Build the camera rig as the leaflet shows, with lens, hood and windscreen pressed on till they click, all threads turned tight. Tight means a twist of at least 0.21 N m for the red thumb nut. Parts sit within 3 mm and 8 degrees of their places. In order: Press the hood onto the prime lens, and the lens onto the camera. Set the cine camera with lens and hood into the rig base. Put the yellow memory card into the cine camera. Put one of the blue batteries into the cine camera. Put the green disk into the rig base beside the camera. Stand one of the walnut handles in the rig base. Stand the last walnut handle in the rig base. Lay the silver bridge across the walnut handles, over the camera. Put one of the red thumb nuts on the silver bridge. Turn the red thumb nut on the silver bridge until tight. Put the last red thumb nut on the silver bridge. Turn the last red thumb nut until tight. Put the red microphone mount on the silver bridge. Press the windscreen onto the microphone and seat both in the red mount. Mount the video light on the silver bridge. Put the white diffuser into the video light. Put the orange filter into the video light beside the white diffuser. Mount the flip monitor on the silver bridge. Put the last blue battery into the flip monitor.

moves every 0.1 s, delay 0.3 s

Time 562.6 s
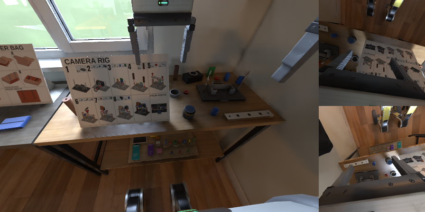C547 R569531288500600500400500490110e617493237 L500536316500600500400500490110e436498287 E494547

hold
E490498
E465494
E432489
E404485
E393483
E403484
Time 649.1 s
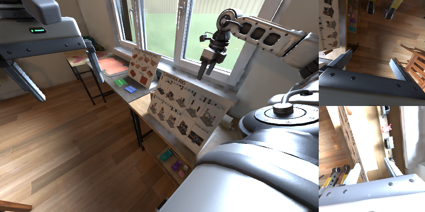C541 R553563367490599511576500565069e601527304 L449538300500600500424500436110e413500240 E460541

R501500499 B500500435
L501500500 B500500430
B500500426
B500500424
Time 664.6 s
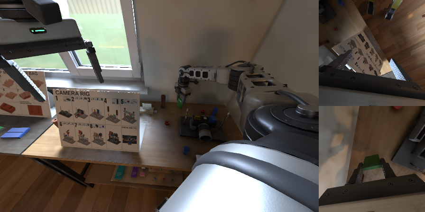C541 R537618388500600500547500412049e571545329 L449538299500600500424500436110e412500239 E460541

R531470490503459501500
R530471490503459500500
R530471491504460500500
R529472491504460500500
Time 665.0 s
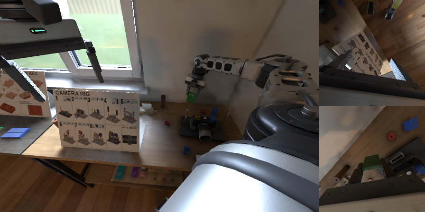C541 R553603383497600504586505449049e587539319 L449538299500600500424500436110e412500240 E460541

R530472490505459499500
R532470490506459499500e517499478 Le500500500
R536466489505460499500
R537464488505463498500
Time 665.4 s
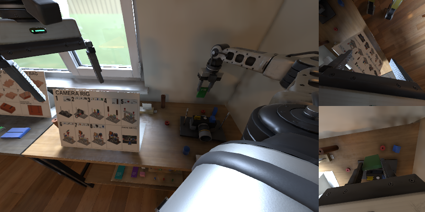C541 R566590379493600507599506509049e597535309 L449538299500600500424500436110e412500239 E460541

R532469489503476498500
R524477492501490499500
R513488496
R504497499
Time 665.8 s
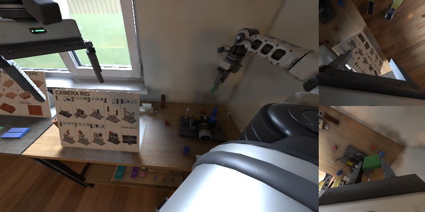C541 R581575373490599511579501561049e604534300 L449538299500600500424500436110e412500239 E460541

hold
hold
B500500501
B500500506
B500500515
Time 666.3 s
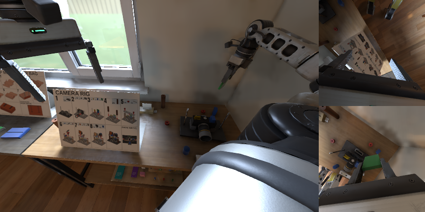C541 R586570372490599511577500564049e606534297 L449538299500600500424500436110e412500239 E460541

B500500527
R499499501 B500500538
L499500499 B500500547
R499500500 B500500556
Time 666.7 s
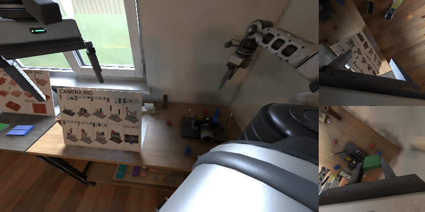C541 R586571372490599511577500564049e606534296 L449538299500600500424500436110e412500240 E460541

R499500500 L499500500 B500500563
L499500500 B500500569
R499500500 B500500573
R499500500501499500500 B500500576
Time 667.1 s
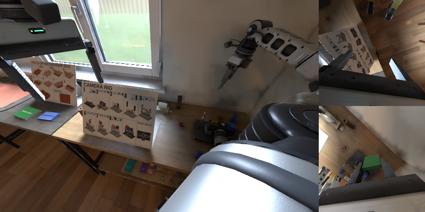C541 R586571372490599511577501564049e607534295 L449538299500600500424500436110e412500242 E460541

B500500577
R500499500500500500500 B500500576
B500500574
B500500570
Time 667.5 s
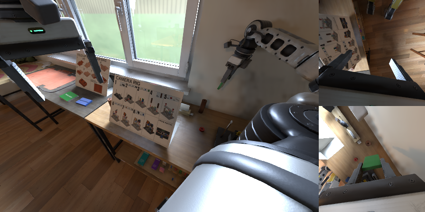C541 R586571372490599511576500565049e605534298 L448538299500600500424500436110e412500239 E460541

B500500564
B500500557
R501500499 B500500549
B500500540
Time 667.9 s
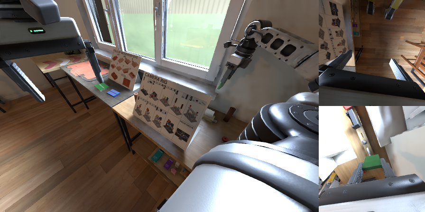C541 R586570372490599511576500565049e605534298 L448538299500600500424500436110e412500239 E460541

B500500530
R501500500 L501500500 B500500519
B500500508
R502500499 L501500501 B505500501
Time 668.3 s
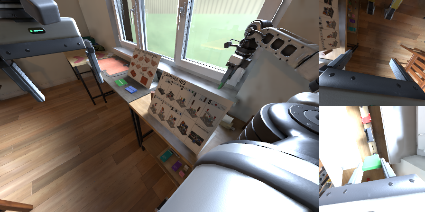C541 R586570372490599511576500565049e606534296 L448538299500600500424500436110e412500240 E460541

B516500499
B528500500
B539500501
B548500500
